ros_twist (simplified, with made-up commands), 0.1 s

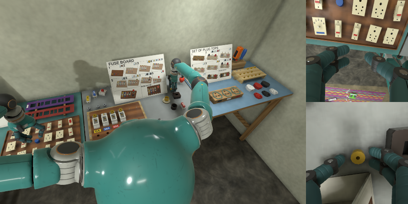R 576 -439 22, 0 -1 -100, -99 12 0, 40, tips 0 -29 145, 12 28 146, -12 28 146. L 298 436 173, 1 0 -100, 8 -100 0, 25, tips 0 22 145, 12 -21 146, -12 -21 146. Base. Camera -252 89 856, 63 -28 -72, -35 -93 6

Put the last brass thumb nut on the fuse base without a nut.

right_twist: {linear: {x: 0.000, y: 0.000, z: 0.000}, angular: {x: 0.00, y: 0.00, z: 0.00}}
right_gripper: {position: 0.040}
right_thumb: {thumb_x: 0.000, thumb_y: 0.000, thumb_z: 0.000}
right_index: {index_x: 0.000, index_y: 0.000, index_z: 0.000}
right_middle: {middle_x: 0.000, middle_y: 0.000, middle_z: 0.000}
left_twist: {linear: {x: 0.000, y: 0.000, z: 0.000}, angular: {x: 0.00, y: 0.00, z: 0.00}}
left_gripper: {position: 0.025}
left_thumb: {thumb_x: 0.000, thumb_y: 0.000, thumb_z: 0.000}
left_index: {index_x: 0.000, index_y: 0.000, index_z: 0.000}
left_middle: {middle_x: 0.000, middle_y: 0.000, middle_z: 0.000}
cmd_vel: {linear: {x: 0.000, y: 0.000}, angular: {z: 0.00}}
